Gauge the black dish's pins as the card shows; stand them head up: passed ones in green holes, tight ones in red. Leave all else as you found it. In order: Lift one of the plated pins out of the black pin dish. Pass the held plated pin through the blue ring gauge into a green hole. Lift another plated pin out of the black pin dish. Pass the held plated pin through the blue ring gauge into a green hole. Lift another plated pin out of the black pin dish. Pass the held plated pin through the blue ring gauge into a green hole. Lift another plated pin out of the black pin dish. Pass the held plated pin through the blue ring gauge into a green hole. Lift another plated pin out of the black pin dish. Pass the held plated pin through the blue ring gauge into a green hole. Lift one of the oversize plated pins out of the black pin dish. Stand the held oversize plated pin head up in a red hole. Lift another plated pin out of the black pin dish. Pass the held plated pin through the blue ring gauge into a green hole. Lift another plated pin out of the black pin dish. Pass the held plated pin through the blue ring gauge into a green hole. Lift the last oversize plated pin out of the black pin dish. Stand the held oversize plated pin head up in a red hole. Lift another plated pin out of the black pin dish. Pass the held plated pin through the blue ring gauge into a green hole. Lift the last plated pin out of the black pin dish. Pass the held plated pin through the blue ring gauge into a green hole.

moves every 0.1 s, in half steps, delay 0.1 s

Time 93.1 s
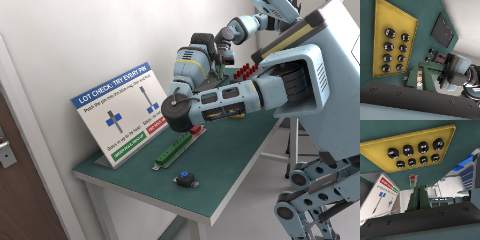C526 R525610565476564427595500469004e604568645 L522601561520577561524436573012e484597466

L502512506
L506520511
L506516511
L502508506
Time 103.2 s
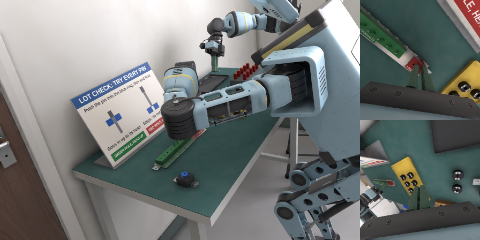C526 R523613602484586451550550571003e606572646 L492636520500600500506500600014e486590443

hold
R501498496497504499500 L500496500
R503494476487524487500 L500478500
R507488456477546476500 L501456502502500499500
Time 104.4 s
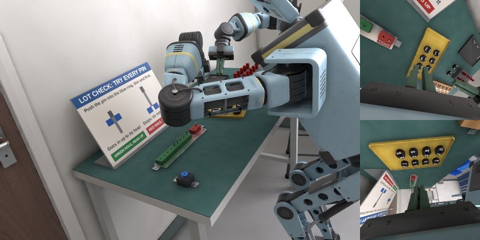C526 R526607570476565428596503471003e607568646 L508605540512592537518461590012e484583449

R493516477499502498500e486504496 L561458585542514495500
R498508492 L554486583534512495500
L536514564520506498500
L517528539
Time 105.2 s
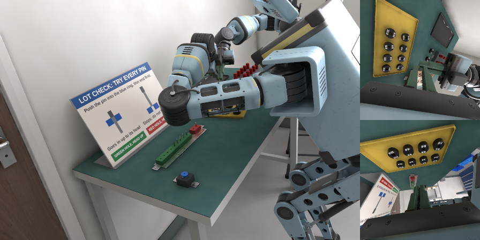C526 R525610565476564427595500469003e604569645 L522601561520577561524436573012e483588462

L500502500
L502512508
L504518513
L502516512
L500508506
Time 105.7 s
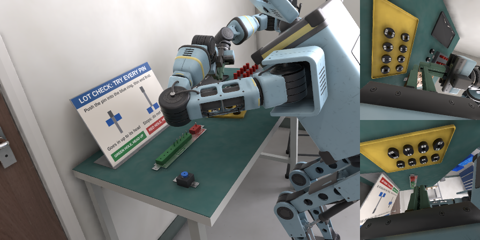C526 R525610565476564427595500469003e604569645 L522604563520577561524436573012e483590463

hold
hold
L500500500500498500488
hold
hold
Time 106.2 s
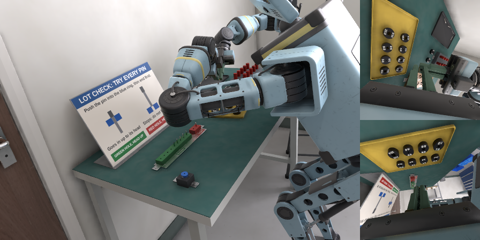C526 R525610565476564427595500469003e604569645 L522604564520577561524436573007e483590464

L500500500
hold
hold
R500500500500500500510
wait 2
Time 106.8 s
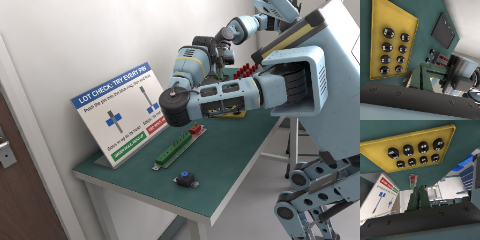C526 R525610565476564427595500469011e604569645 L522604564520577561524436573003e483590464

hold
R504494518503498501500 L496490487
R507482546506496504500 L488472464498500501500
R505484580516488510500 L478470433494500502500
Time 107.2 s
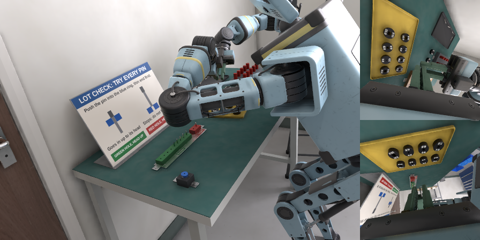C526 R525609567476565428595501469013e605569645 L522604563520577561524436573003e483590463

R500500605528478516500e526496508 L470488407487500504500
R495516619536470520500e518492505 L462506390482500504500
R493522626540466521500 L461514386480498504500
R493524626540464519500 L463516386480498504500
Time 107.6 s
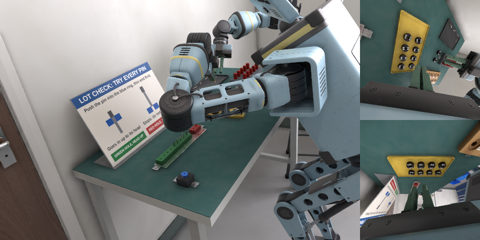C526 R526609588478575437598515485013e610568647 L516601544517582555525442578003e485587447

R494524624539462517500 L464516388480498504500
R494524626540462514500 L461516386480498504500
R493522626540460512500e488494495 L461516386480498504500e548486409
R493522626539458509500e480492492 L461516385480498504500e556484413
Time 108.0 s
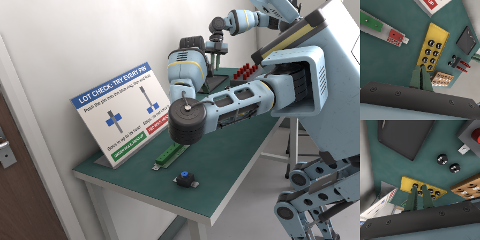C526 R525614615482588455594528518013e610569647 L507604520513589544525454585003e492586426

R493520626538458507500e476496491 L461514385480498504500
R493522626537458505500e472500490 L461514386480498504500
R493522626537456503500e471504488 L462514388480498504500
R491520627536456501500e462504485 L462512388480498504500
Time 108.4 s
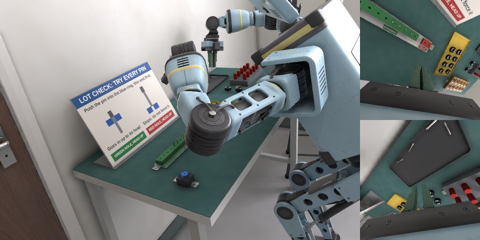C526 R523618642488596475582523553013e606568646 L499607495510595531525467591003e505583407

R491522627535456499500e458506482 L461514386480498504500
R493536614532460496500e457516483 L461514386481498506500
R494564586526468496500e462528487 L462514388481498506500
R495578556518480496500 L462512388481498506500
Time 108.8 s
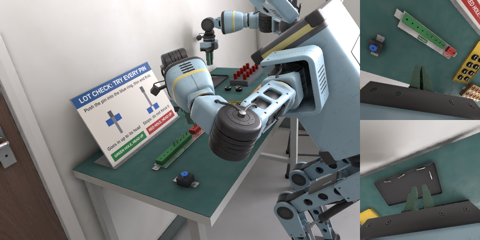C526 R522624668493600496561507579013e598571642 L490610471506598518525481595003e519580395

R496572527508490499500 L462512388481496506500
R497552505 L464524396483496506500e549494476
L470544413485498505500e539496483
R497504499 L479556442490500503500e528496489
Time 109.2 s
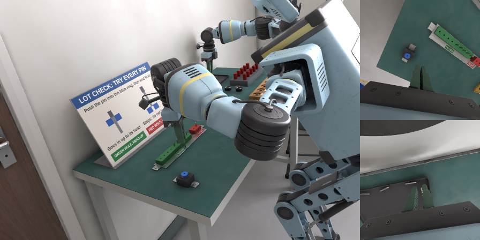C526 R522638675495600503553500585013e594577641 L482614447502600505523495597003e531577388

R498500501 L489554474
L498538494
L501518502
hold
